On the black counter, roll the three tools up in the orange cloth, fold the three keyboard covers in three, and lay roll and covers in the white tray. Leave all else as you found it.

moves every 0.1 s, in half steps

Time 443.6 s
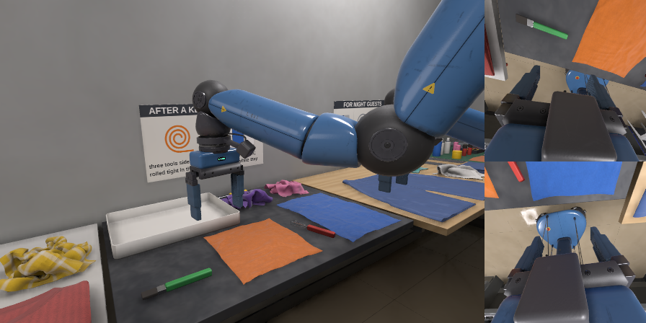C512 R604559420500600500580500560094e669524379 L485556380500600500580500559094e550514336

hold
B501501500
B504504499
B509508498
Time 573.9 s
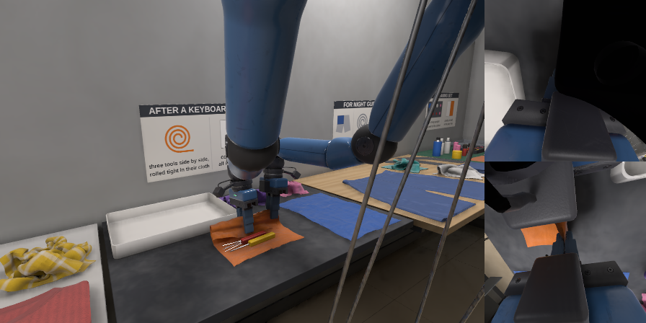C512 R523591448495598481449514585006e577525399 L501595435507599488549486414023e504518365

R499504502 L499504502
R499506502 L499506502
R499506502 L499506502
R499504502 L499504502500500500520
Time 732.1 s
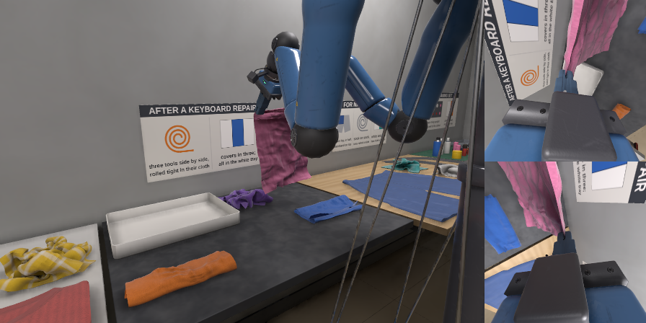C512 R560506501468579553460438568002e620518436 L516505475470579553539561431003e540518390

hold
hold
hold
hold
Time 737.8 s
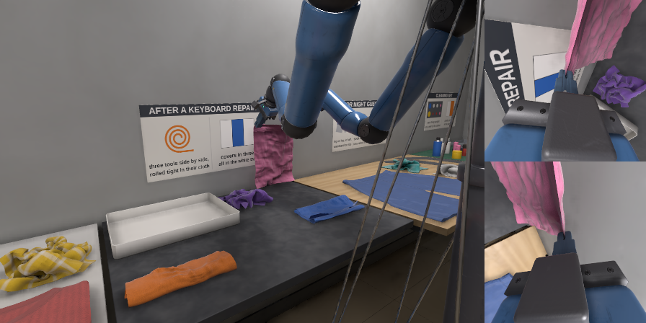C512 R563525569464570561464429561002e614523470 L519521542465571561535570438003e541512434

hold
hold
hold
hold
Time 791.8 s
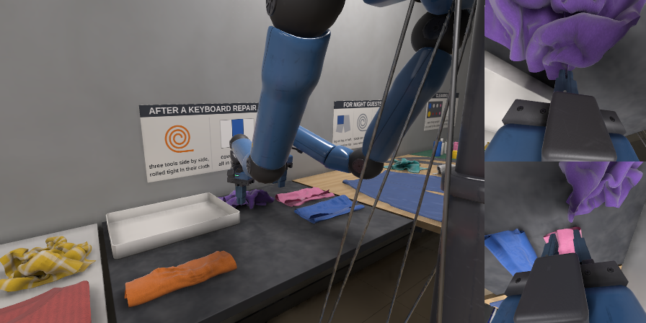C512 R535578499493599512451486586032e592545438 L497591487498600503583503444003e515537407

R490504501 L500478468502514504500
R487504502498500499500 L498484464504514505500
R487504502 L497488461504516505500
R486506501 L497488461502516504500
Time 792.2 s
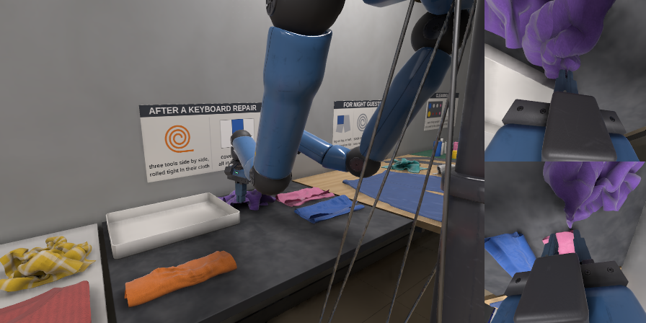C512 R533579499494599511451487586032e591544439 L497587479495600506576508435003e516542399

R486506501 L497486461503514502500
R486506504498500499500 L498486460505514503500
R486506504 L498488460504514505500
R486504501 L497488461504514505500
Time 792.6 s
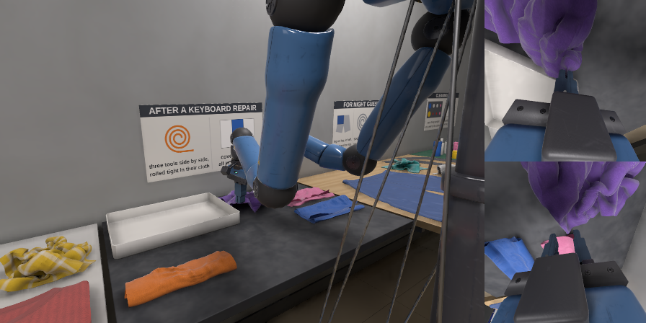C512 R530581500494599510451488586032e588543440 L497584470494599510568512427003e518547389

R486504501498500499500 L497488461502514504500
R487506502 L497488461502514504500
R487504502 L498488464504514505500
R492504502 L499492474502510504500
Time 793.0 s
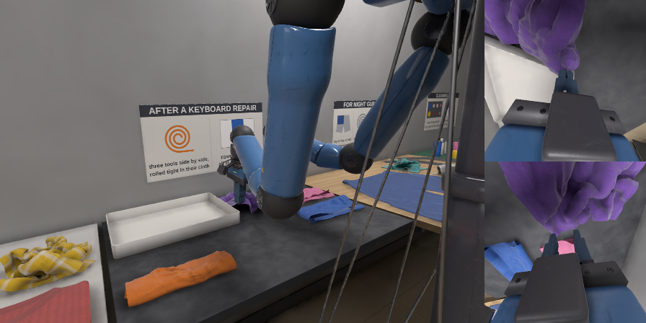C512 R526582500495599509451489586032e586541441 L496581462492599514559516421003e519550381

R495502501 L500496484501506503500
hold
hold
hold
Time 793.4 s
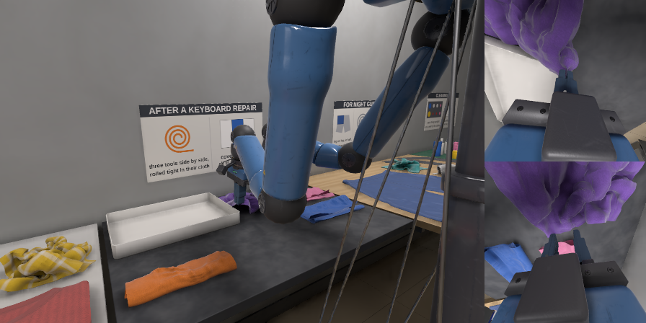C512 R526582501495599509451489586032e586541442 L496581460491598515557517419003e520550379

L500498500
hold
hold
R502506497498500499500
R506516494497502498500
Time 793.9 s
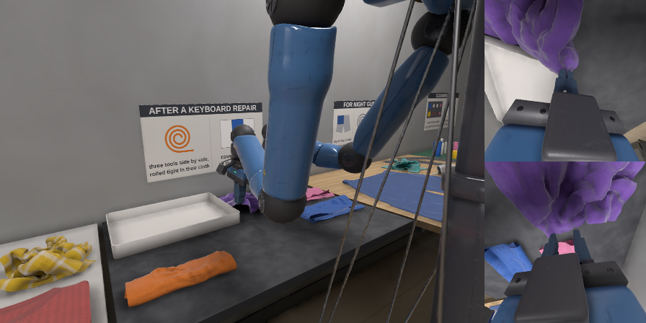C512 R526583500495599509450490586032e586541442 L496581460491598515557517419003e520550379

R510524490495504497500
R512530488495504497500
R511534485495504497500
R511532485495504497500
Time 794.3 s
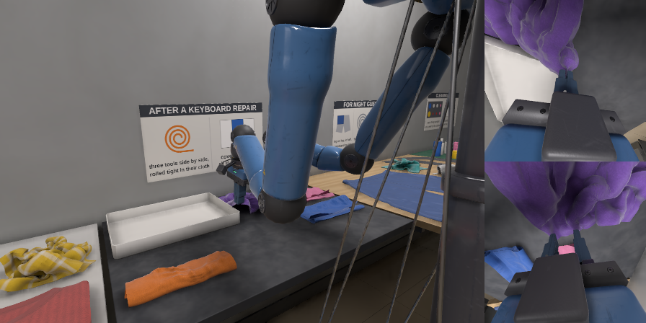C512 R528589498497600505453494588032e587542441 L496581460491598515557517419003e520550379

R510530487495502497500
R510530490495502497500
R507526492
R505520496497502501500
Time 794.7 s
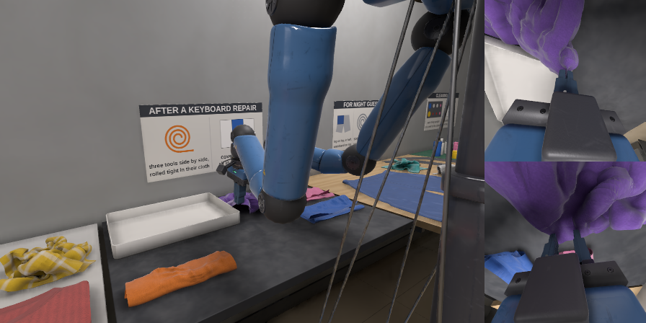C512 R530596495499600502454498589032e588543440 L496581460491598515557517419003e520550379

R501514498
R500514500500500500500
R500512500
R501506498
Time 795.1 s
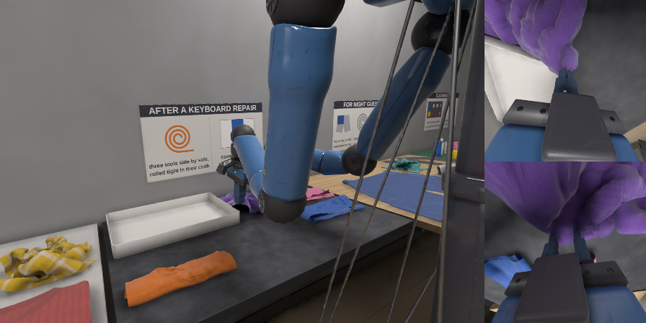C512 R530599495499600501455499589032e588543440 L496581460491598515557517419003e520550379

R501506498500500500497
R500506500500500500490
R500506500500500500490
R500506500500500500506
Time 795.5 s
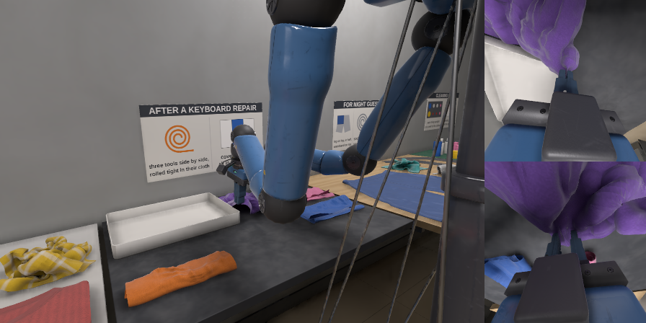C512 R530599495499600501455499589022e588543440 L496581460491598515557517419003e520550379

hold
hold
R501506498
hold
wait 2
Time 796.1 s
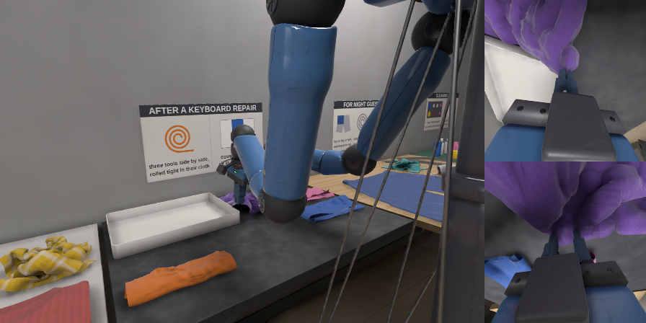C512 R530599496499600501455499589032e588543440 L496581460491598515557517419003e520550379

R500506500500500500494
hold
R499506502
hold
R498506503
R498506503500500500494
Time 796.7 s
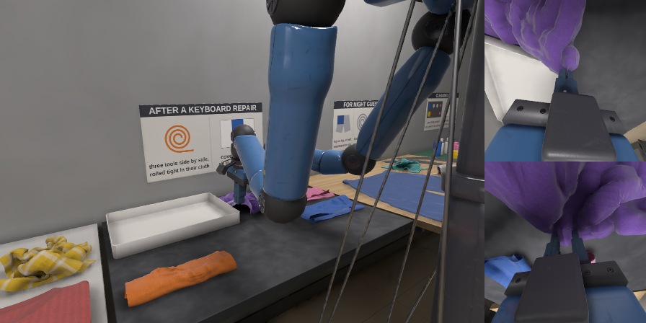C512 R530599496500600501455499589026e588542440 L496580460491598515557517419003e520550379

R499506506
R499506506502500501494
hold
R498506503500500500495
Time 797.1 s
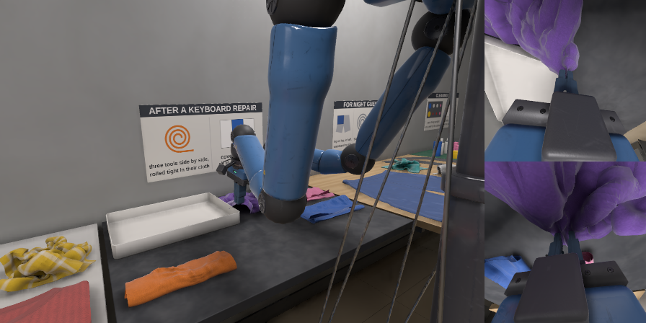C512 R530599497499600501455499589015e588542441 L496581460491598515557517419003e520550379

hold
R498506503500500500497
R497506505
R499506506502500501497
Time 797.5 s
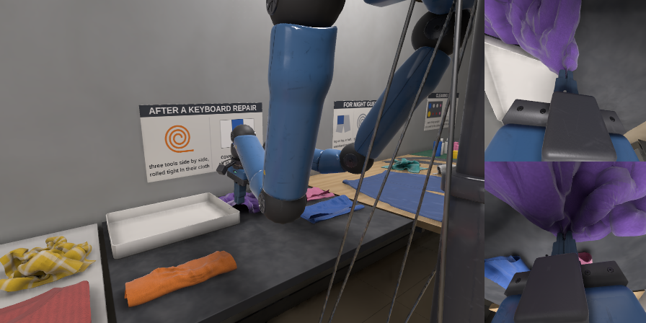C512 R529599497500600501455499589005e587541442 L496581460491598515557517419003e520550379

hold
R499506502500500500500
hold
hold
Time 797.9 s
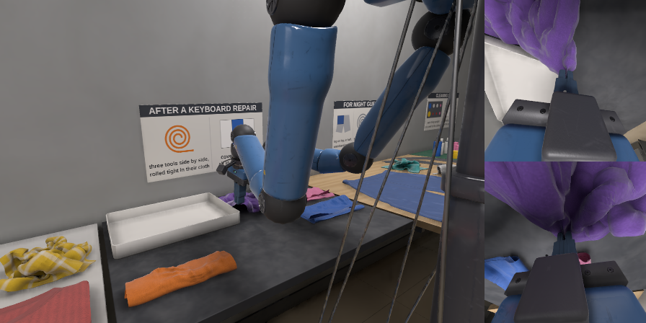C512 R529599498499600501455499589003e587541442 L496580460491598515557517419003e520550379

R502506501500500500504
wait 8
R502500501 L500498504500502500500
R504492500502498501500 L499494506502502501500
R506476501505496503500 L498486511503504502500
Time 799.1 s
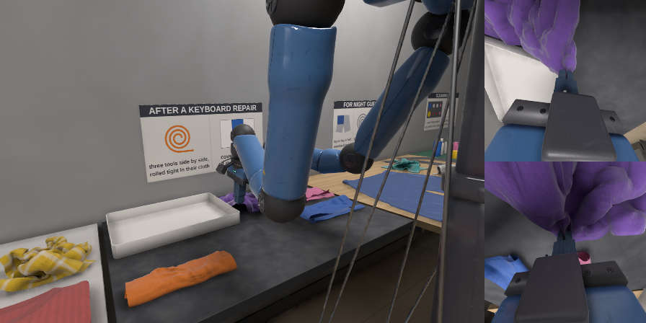C512 R529598498499600501454498589003e587542441 L496580461491598515556518419003e520550379

R507462500507496504500 L498480515505504503500
R509452501510496503500 L497474517506504506500
R510446499511496504500 L497470517508506507500
R509442501512496507500 L497466517509504505500
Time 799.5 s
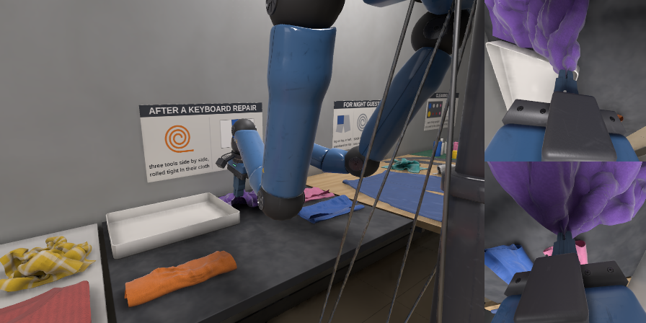C512 R531588498495600509452490587003e590544438 L495575464488597520552524418003e519549381

R508444502512496507500 L496462514510502506500
R506444501514498508500 L496460511509502508500
R506444501514500508500 L495458509509502508500
R506444501514500508500 L497456510510502506500
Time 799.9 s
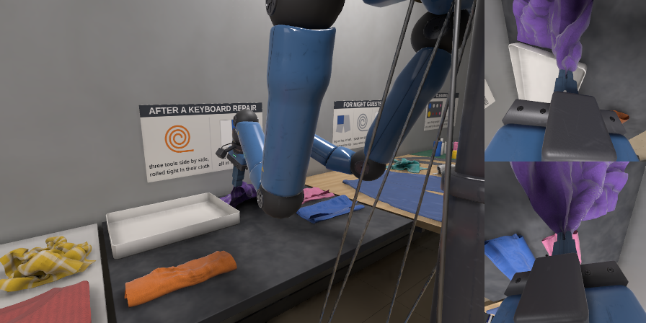C512 R533575498489598519452478585003e593546435 L494566467484595528549532419003e519549383

R505442503516500509500 L497456510512502507500
R506444501517500507500 L497456510512500507500
R506444501515500506500 L497456510510500506500
R506442501514500508500 L497456510510502506500
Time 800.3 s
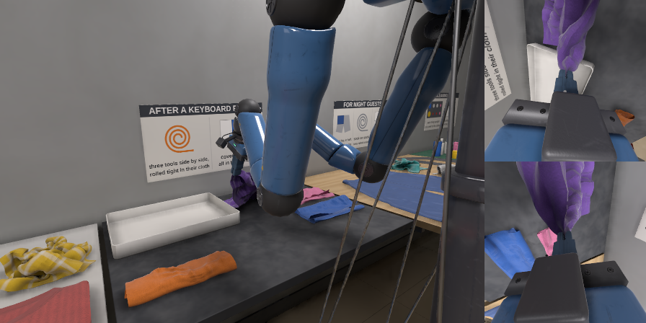C512 R534563499483594530453466581003e595547433 L493556469479591536547541422003e519548384

R505442503516500509500 L497456510509502508500
R505442503516500509500 L497458510509500508500
R506442501514500508500 L497458510512500507500
R506442501514500508500 L495456509512502507500
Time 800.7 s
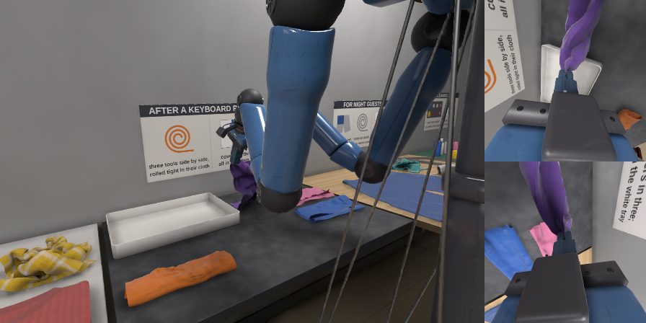C512 R535550499477589540456454577003e595547433 L493546472475587543544550425003e519548387

R504442500516500509500 L495456509510502506500
R504448500514500508500 L498460508509500505500
R503456502510500506500 L499468506509500505500
R503470502507500504500 L499476506507500504500
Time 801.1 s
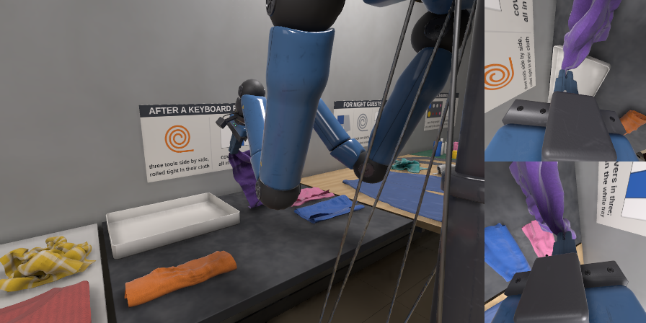C512 R536538499472583549459444572003e594547433 L492538473472582549541557429003e519547389

R502482501505500503500 L500484504
R500490500 L500494500502500501500
hold
L500500500
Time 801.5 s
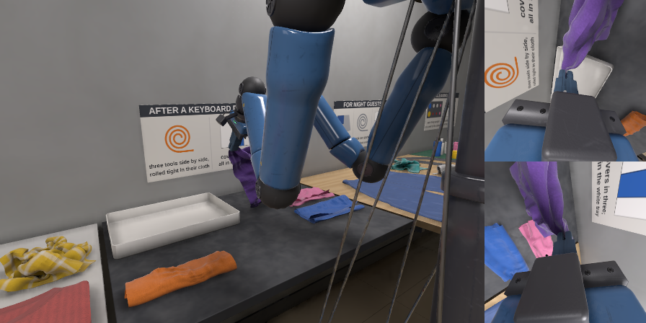C512 R537536500471581551460441570003e594547433 L492536474471581551541559430003e519546390

hold
hold
R502498501 L500496500
R501488498e501490498 L500488500e500488500
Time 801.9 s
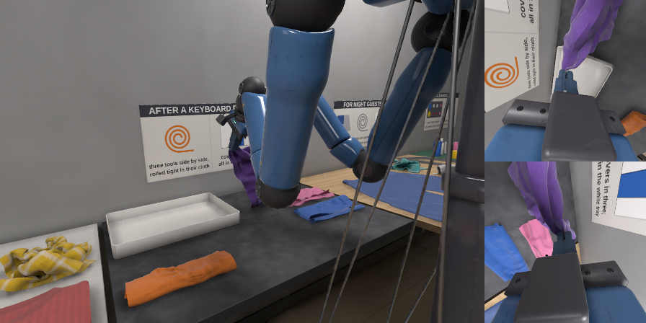C512 R537535500471581551460442570003e594546434 L492535474471581551541559430003e519546390

R501474498e502474497 L501474498e501474498
R500462500e501462498 L501462498e500462500
R500452500e496458502 L501452498e500458504
R501450498e495458504 L500450500e499456506
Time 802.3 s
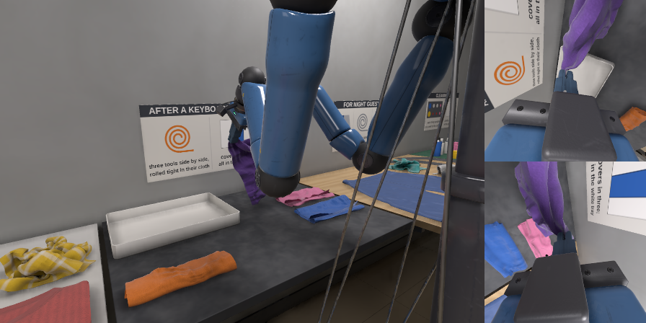C512 R537529500471581551460442570003e593539434 L492529474471581551541559430003e519539391

R500456500e499460502 L500456500e499458502
R500458500e500460500 L500458500e499460502
R500460500e501462498 L500462500e500460500
R500462500e501462498 L500462500e501460498
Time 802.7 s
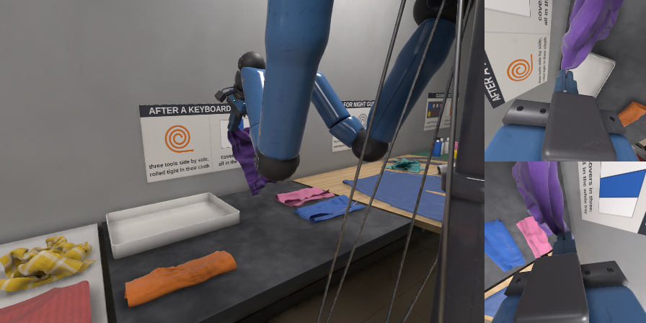C512 R537518500471581551460441570003e593530434 L492518474471581551541559430003e519530391

R500460500e501460498 L501458498e500460500
R501458498e500460500 L501456498e500458500
R501460498e501460498 L500460500e500460500
R500462500e501462498 L500462500e501460498
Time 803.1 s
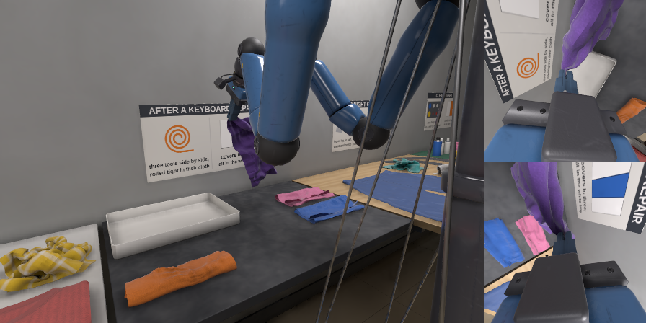C512 R537509499471581551460442570003e593521434 L492509474471581551541559430003e519521391

R500462500e501462498 L500462500e501460498
R500468500e506464494 L500468500e501462494
R500480500e507472492 L500482500e502472489
hold
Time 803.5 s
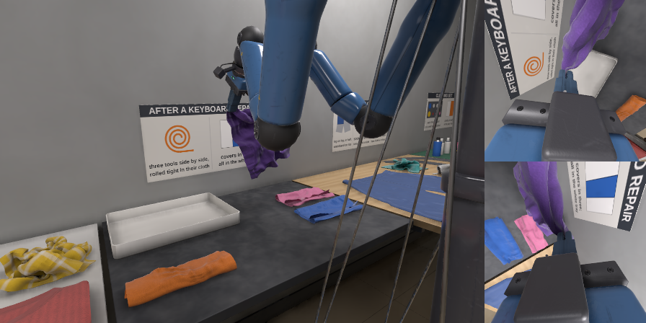C512 R537502500471581551460442570003e594513433 L492502474471581551541559430003e519513390

hold
hold
hold
hold
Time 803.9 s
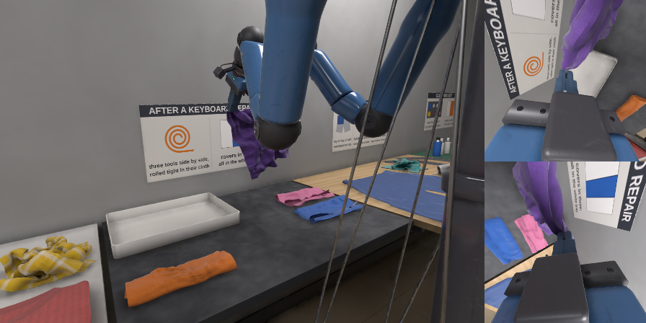C512 R537502500471581551460442570003e594513433 L492502474471581551541559430003e519513390

hold
hold
hold
hold
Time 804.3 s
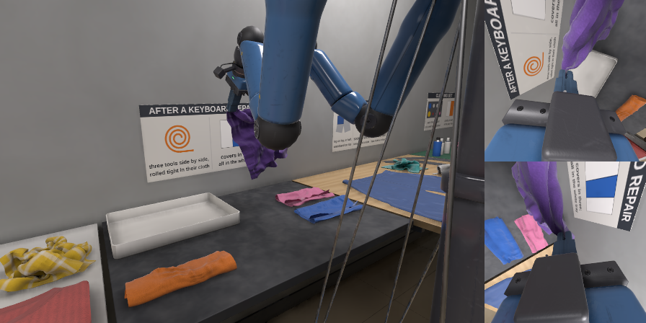C512 R537502500471581551460442570003e594513433 L492502474471581551541559430003e519513390

hold
hold
hold
hold
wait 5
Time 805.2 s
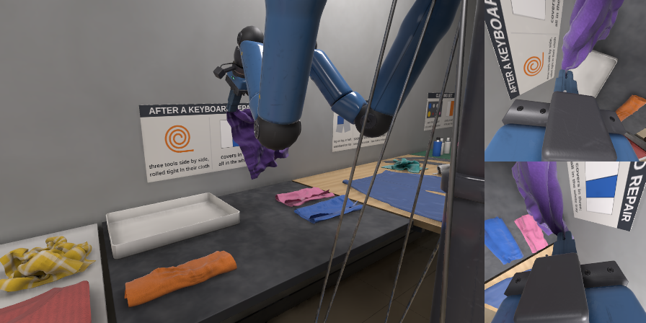C512 R537502500471581551460442570003e594513433 L492502474471581551541559430003e519513390

hold
B497503500
B489509501
B480516501
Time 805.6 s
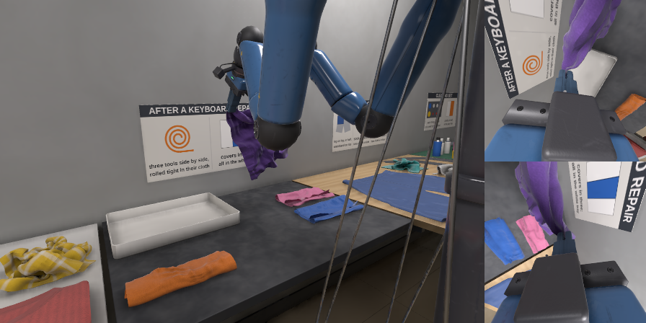C512 R536503497471581550460442571003e594513431 L491503471471581550541558430003e519513388

B472521501
B466526501
L499494486 B462529501
B462529501
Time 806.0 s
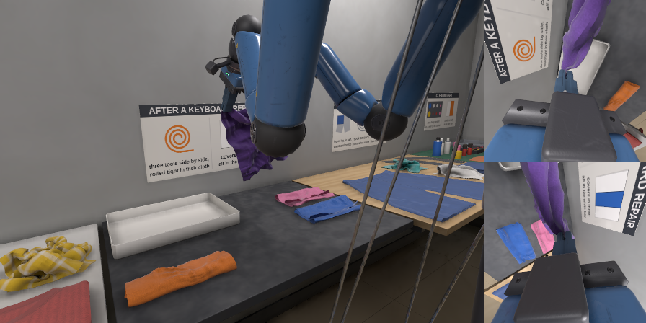C512 R533502476471581551459441570003e591513413 L488502450471581551541559430003e516513369

B464527501
B469524501
B475519501
B483513500
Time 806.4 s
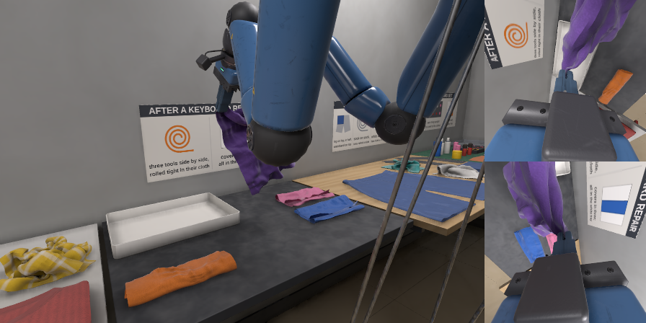C512 R530502459470581551459441570003e589513395 L486502433470581551541559431003e514513351

B492506500
hold
hold
hold
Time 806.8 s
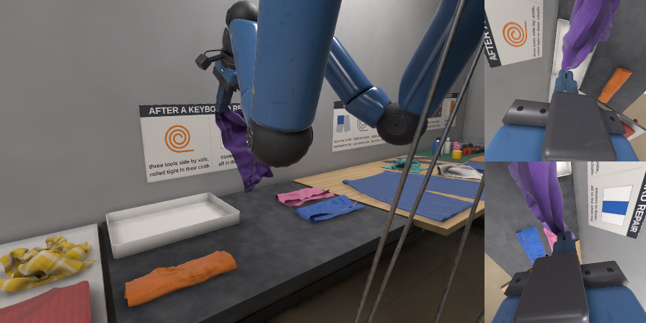C512 R531502459470581550459442570003e588513393 L486502433470581551541559430003e514513349

hold
hold
hold
hold
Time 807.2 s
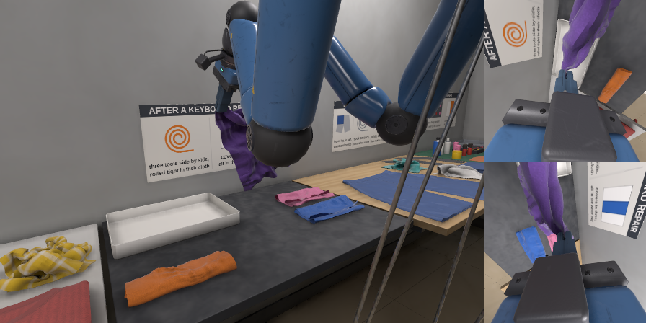C512 R530502458470581550459441570003e588513393 L486502432470581551541559430003e514513349

hold
hold
hold
hold
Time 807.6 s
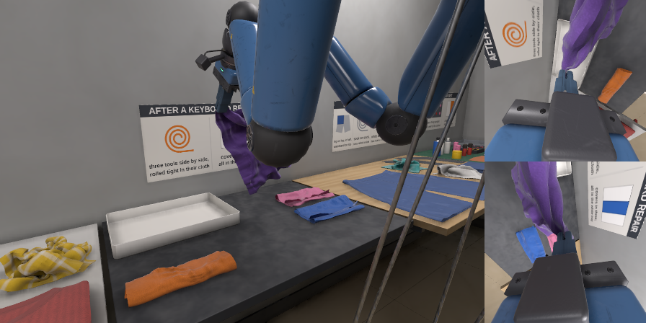C512 R531502459470581550459442570003e588513393 L486502433470581551541559430003e514513349

R498500499 L498500496
R496504500500498500500 L494504494500498500500
R492510502500496500500 L489510491500496500500
R487516506500494500500 L483516490500494500500
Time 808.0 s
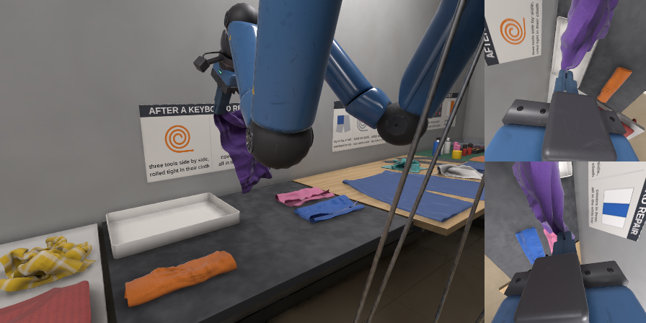C512 R529504459469581550458442569003e589513393 L484504431469581550543559431003e514513348

R482522511500494500500 L478522487500494500500
R480524514500492500500 L472526484498492499500
R478528515498490499500 L469528482498490499500
R476530514498490499500 L465532477498488499500
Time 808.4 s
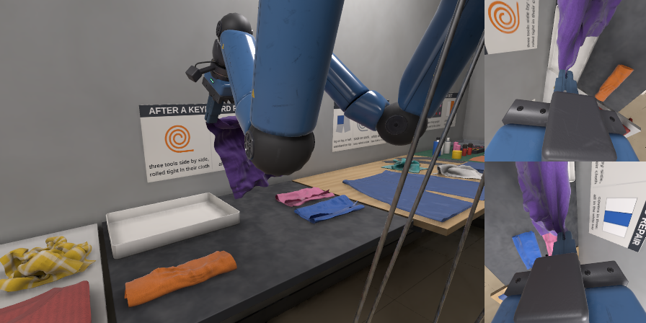C512 R524510462467582546453443567003e589513393 L478510428467582547548557433003e513515343

R474532513500488500500 L465534477499488502500
R475532515500488500500 L465532477499488502500
R475534515500490500500 L465532477498488499500
R477532516501490498500 L465532477498488499500
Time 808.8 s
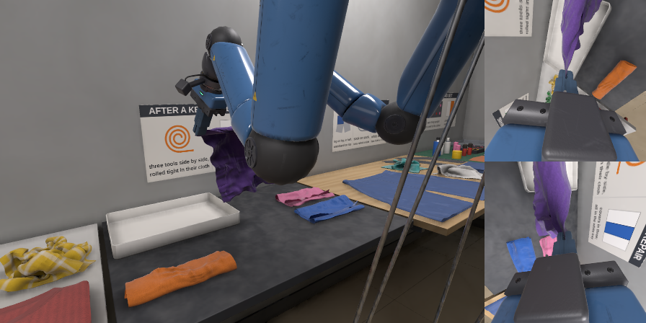C512 R518518465463582543447443563003e589513394 L470517423464582544554557437003e513516337

R479530516501490498500 L465530480497490501500
R484528516501492498500 L466528478497490501500
R489522515501494498500 L470524480497490501500
R495516516502498497500 L474518480496490502500
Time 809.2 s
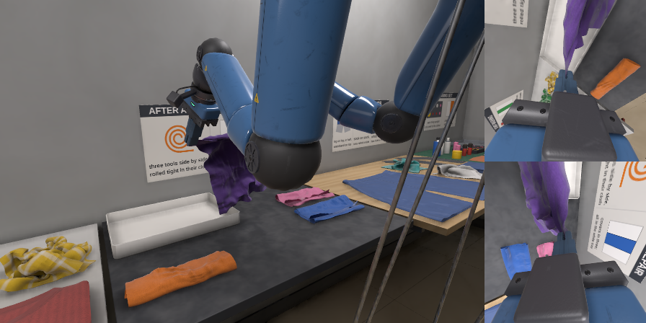C512 R512523467459583538442444559003e588512395 L465523420463583542557556440003e513517333

R503510515502500497500 L480510483
R507506516 L483506485
R511502513 L486504487496494502500
R514500513505504496500
